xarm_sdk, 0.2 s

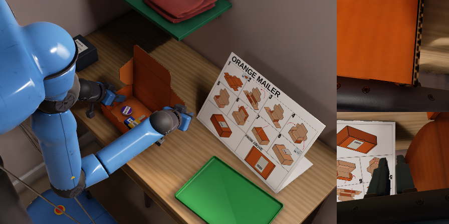R 523 -195 151, 73 22 -65, -29 96 0, 15. L 458 109 39, 69 0 -72, -1 100 -1, 14. Base. Camera -181 -870 1381, 42 46 -78, 74 -68 0
right.set_servo_cartesian([523.1, -194.9, 151.1, 179.8, 49.7, -163.5])
right.set_gripper_position(140)
left.set_servo_cartesian([458.5, 108.6, 38.7, -179.5, 43.7, -179.0])
left.set_gripper_position(126)
base.move(0.0, 0.0, 0.0)

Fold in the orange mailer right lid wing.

right.set_servo_cartesian([539.6, -189.0, 151.8, 180.5, 50.0, -154.9])
right.set_gripper_position(113)
left.set_servo_cartesian([459.0, 109.2, 32.3, -180.0, 44.8, -178.8])
left.set_gripper_position(104)
base.move(0.0, -0.1, 0.0)
